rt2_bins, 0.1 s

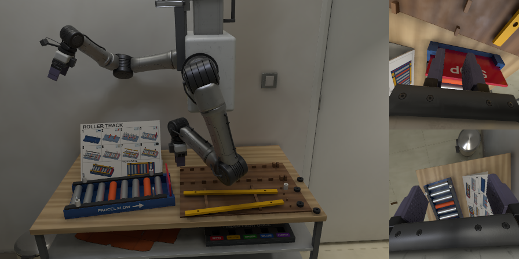R 635 -90 540, 50 0 -87, 0 -100 0, 94. L 131 -29 128, 0 0 -100, -18 98 0, 30. Base. Camera 95 1270 810, -2 -93 -37, -100 4 -3

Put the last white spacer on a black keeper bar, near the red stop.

0 128 128 128 128 128 128 0 110 131 126 128 128 128 164 128 128 128
